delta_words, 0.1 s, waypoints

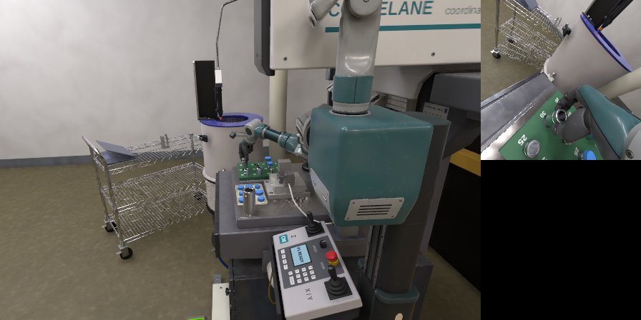R 8 525 1369, 1 100 0, -33 0 95, 25, tips 15 26 125, 24 65 126, 6 66 125, -10 41 61, -22 40 55. Base. Camera 610, -1 36 93, 100 3 0

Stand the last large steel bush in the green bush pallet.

R down 10 tipaway 0 close 15t501506499i499497499m500498499r500500499l501499501 B500500500
